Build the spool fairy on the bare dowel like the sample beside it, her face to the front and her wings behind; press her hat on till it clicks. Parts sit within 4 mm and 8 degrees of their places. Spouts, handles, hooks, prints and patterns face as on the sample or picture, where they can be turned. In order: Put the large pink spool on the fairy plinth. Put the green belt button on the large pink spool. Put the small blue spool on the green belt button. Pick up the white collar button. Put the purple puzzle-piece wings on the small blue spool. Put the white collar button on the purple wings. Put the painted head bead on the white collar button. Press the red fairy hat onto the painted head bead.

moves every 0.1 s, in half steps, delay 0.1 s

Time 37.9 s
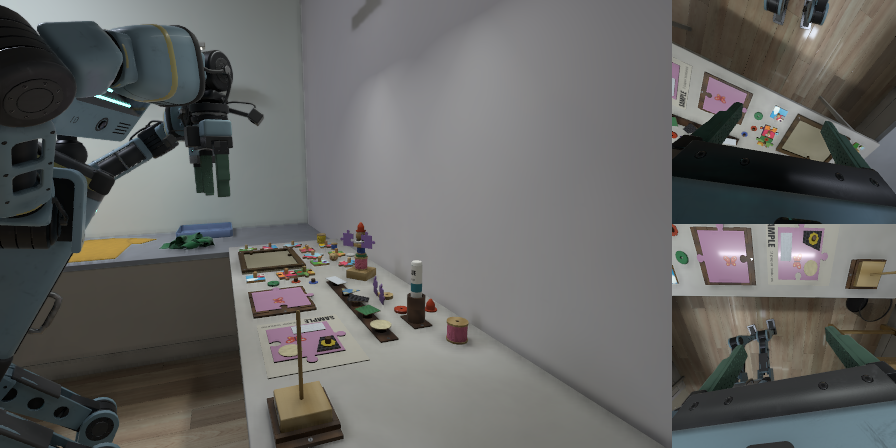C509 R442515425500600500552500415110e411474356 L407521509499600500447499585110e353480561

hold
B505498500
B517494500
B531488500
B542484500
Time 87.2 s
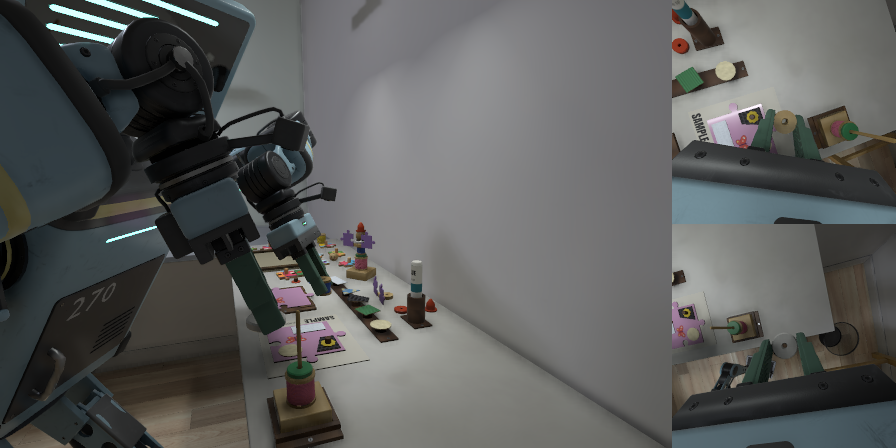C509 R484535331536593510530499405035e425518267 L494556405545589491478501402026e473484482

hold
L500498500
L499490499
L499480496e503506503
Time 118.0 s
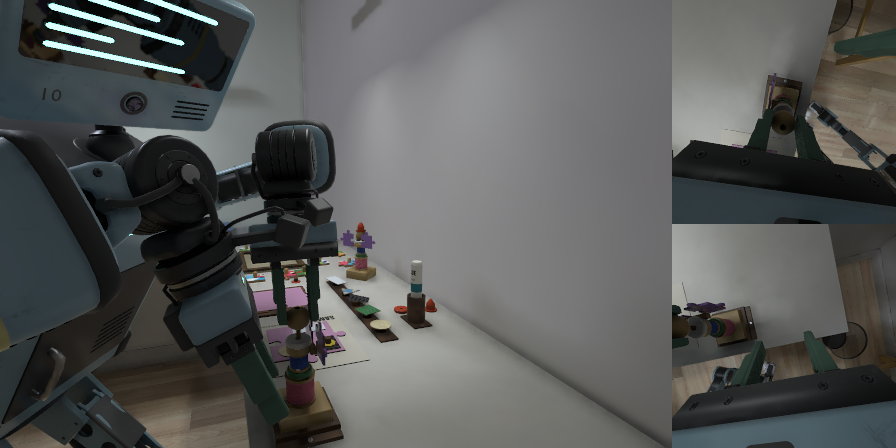C509 R484555332537592511531499405054e420525265 L487555368505599487404501472031e481503451

L499520501
hold
L501506499
hold
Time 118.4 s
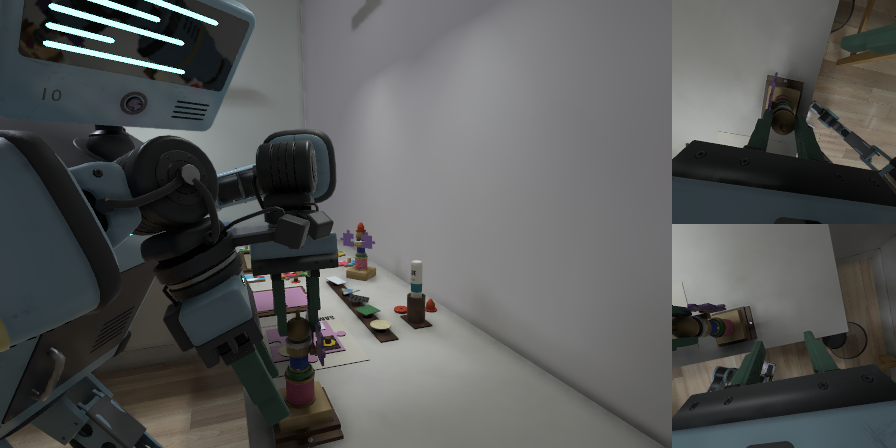C509 R484555332537592511531499405054e420525265 L487557368504599487404500472031e481505451

hold
L500502500500500500511
hold
hold
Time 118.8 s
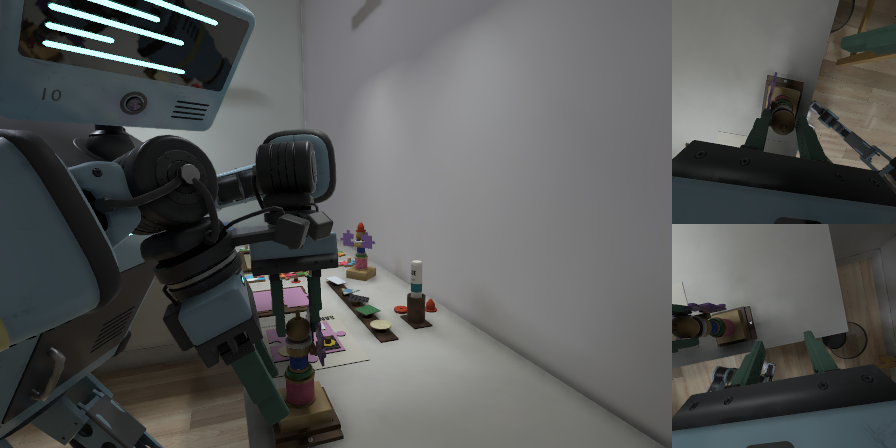C509 R484555332537592511531499405054e420525265 L487558368504599487404501472042e481505451

hold
L500498500
L501496501
L500490503
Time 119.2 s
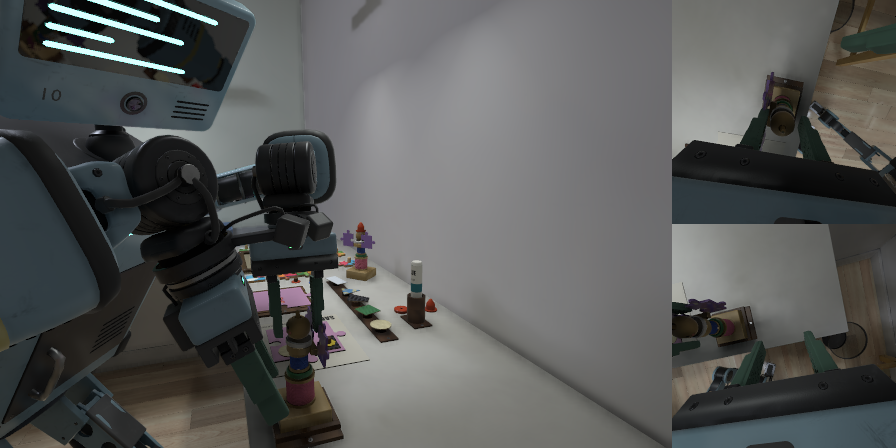C509 R484555332537592511531499405054e420525265 L487558368504599487404501472042e481505451

L499480504
L499472507
L499470507
L497468509
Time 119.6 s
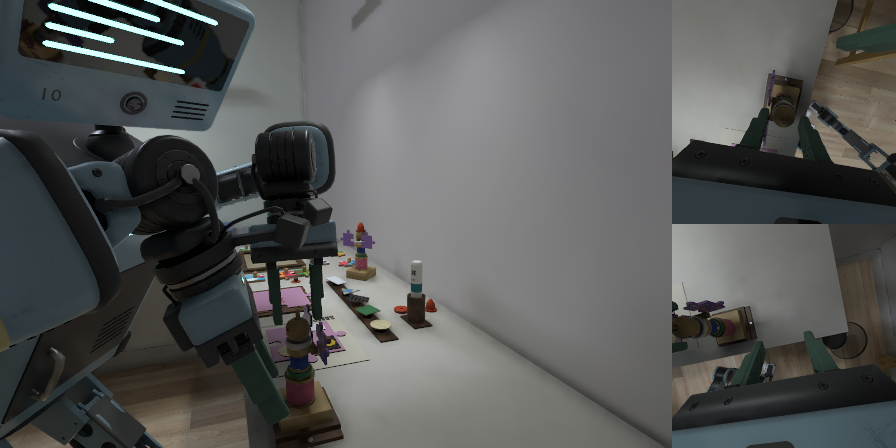C509 R484555332537592511531499405054e420525265 L486552369504599487404501472042e481502452

L504462521499498499500
L512460537496494499500
L525480561490488499500e504486576
L538504579487484496500e507506599
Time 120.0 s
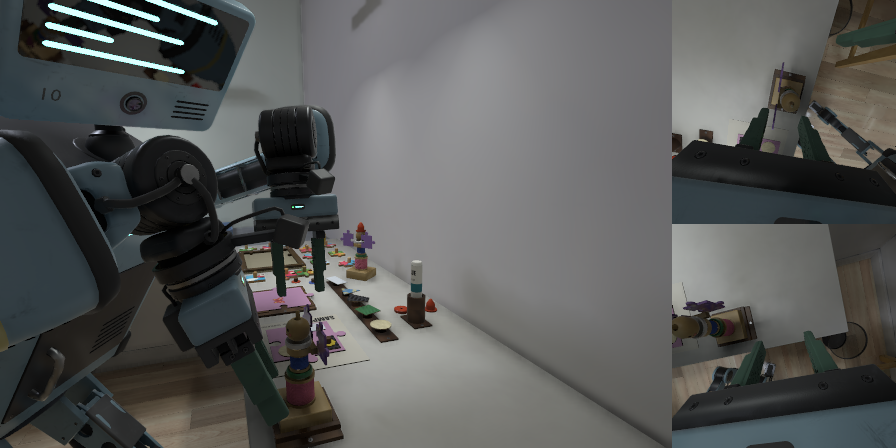C509 R484555332537592511531499405054e420525265 L489545377506598483405501467042e481498463

L542520586486482495500e504520607
L543524587486482495500
L543524587486482495500
L545524586484482493500
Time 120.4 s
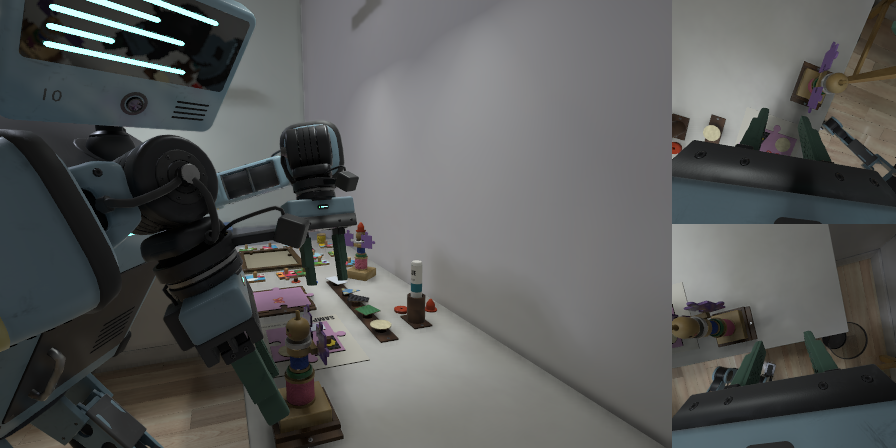C509 R484555332537592511531499405054e420525265 L498550396514596474411500455042e480504486

L546522587486482492500
L545522589487482493500
L545522589486482492500e460524592
L545524589487482490500
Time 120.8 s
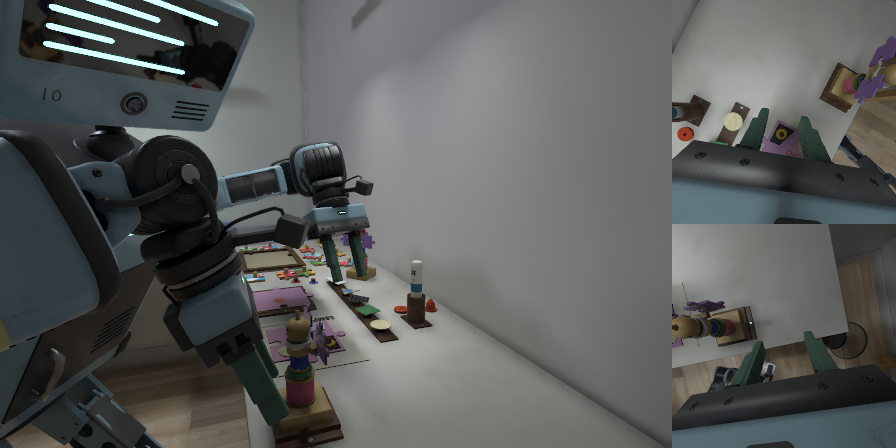C509 R484555332537592511531499405054e420525265 L507555416524591466418500443042e472511508

L545522589487482490500
L546524590487480490500
L548522589487480490500
L546522590489482489500
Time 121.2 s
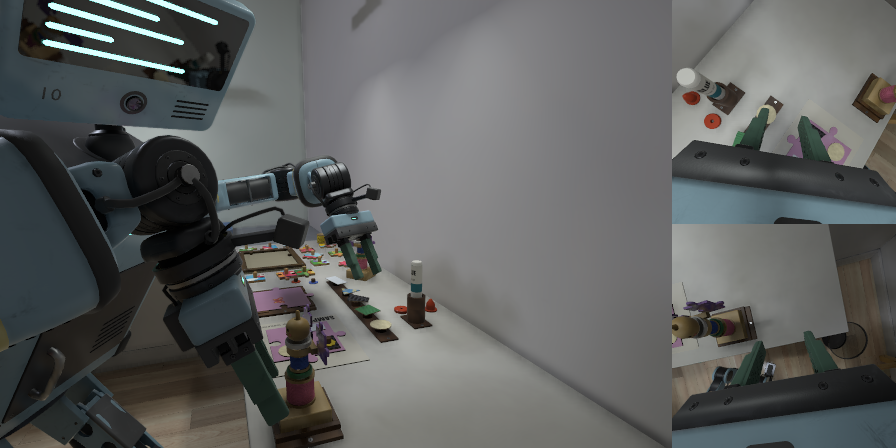C509 R484555332537592511531499405054e420525265 L517560436536585461427499431042e461518524

L546522590489482489500
L548522589490482487500e448516547
L553524583490480487500e457514536
L562528577490480487500e469518523
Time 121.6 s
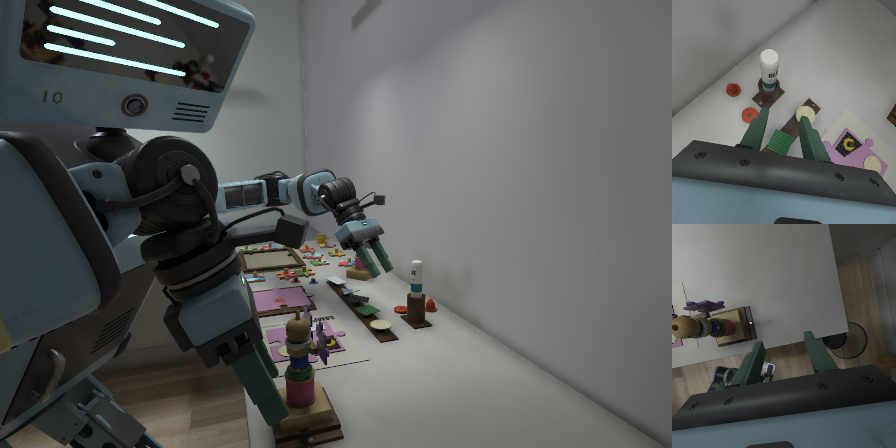C509 R484555332537592511531499405054e420526265 L527566455549578461438500422042e450522534

L573536557490482487500e492518506
L580546536493486490500e513522490
L578546509496492493500e535520473
L571540488
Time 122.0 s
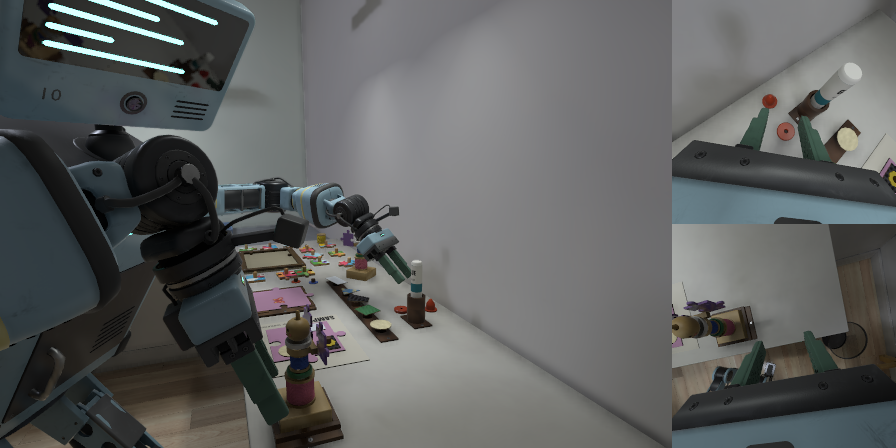C509 R484555332537592511531499405054e420525265 L544574464559571462446499416042e452526533

L549530481
L528516483
L513506490
hold
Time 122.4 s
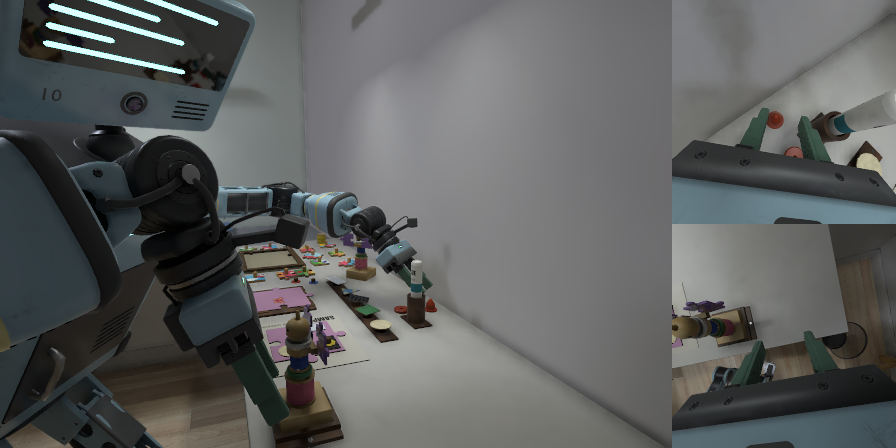C509 R484555332537592511531499405054e420525265 L552579462559571462446500416042e458529527

hold
L499500499
hold
hold
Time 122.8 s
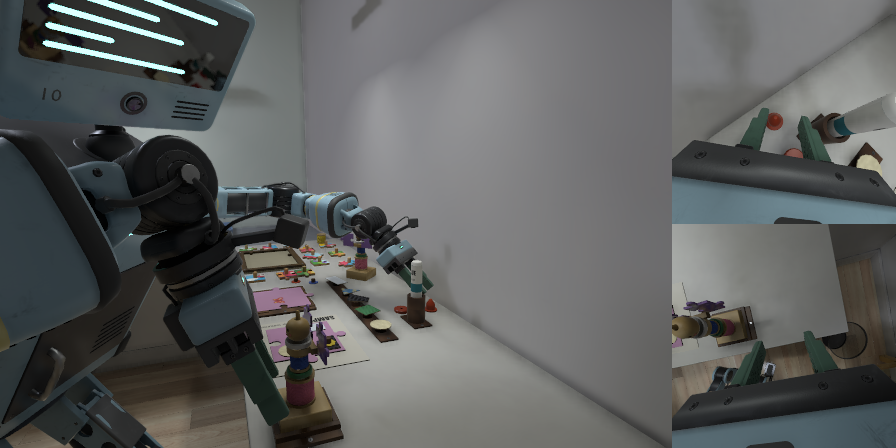C509 R484555332537592511531499405054e420525265 L552579461559571462446500416042e458529527

L504510501500500500497
L509520503500500500487
L513530504
L513536504
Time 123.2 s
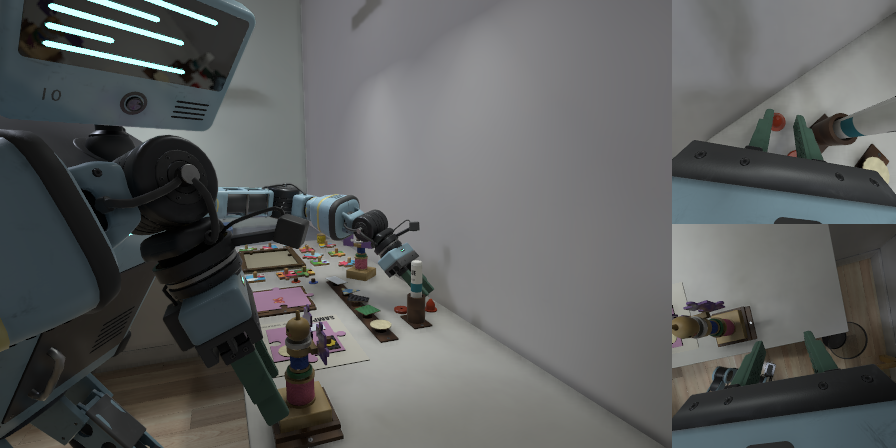C509 R484555332537592511531499405054e420525265 L553583462559571462446500416029e459530526

L509532503
L504524501
L501512501
L500506500
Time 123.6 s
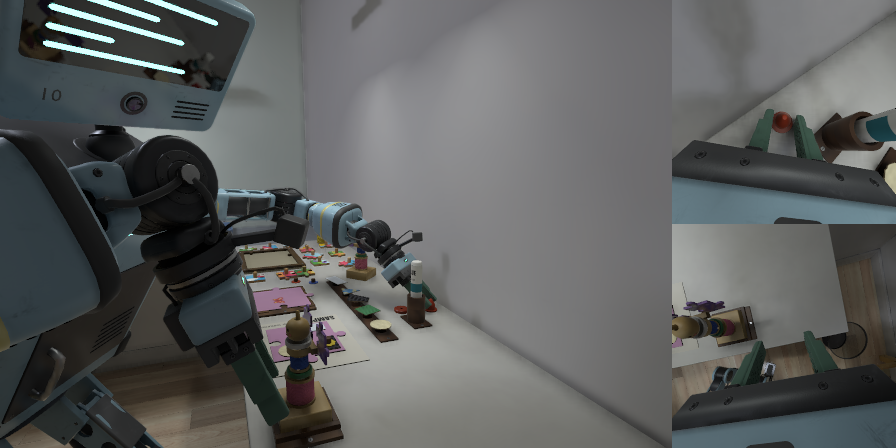C509 R484555332537592511531499405054e420525265 L555588463559571462446500416029e460533525

hold
hold
L499500499500500500486
hold
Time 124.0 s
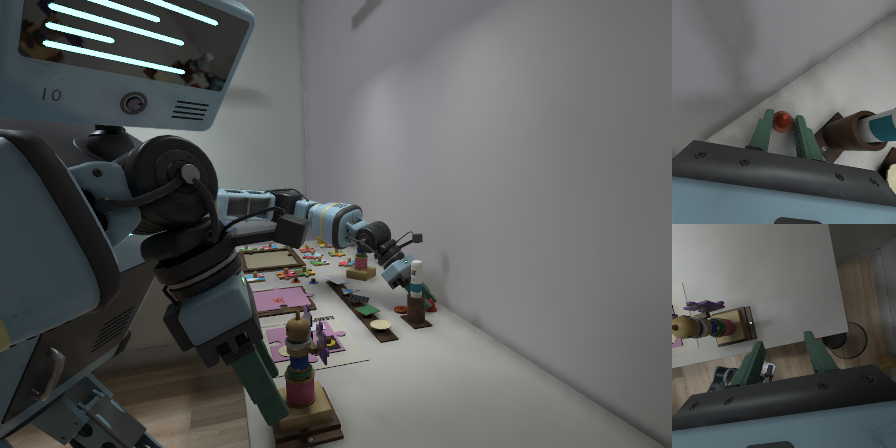C509 R484555332537592511531499405054e420525265 L555588462559571462446500416022e460533525

hold
L501500501500500500492
hold
L500500500
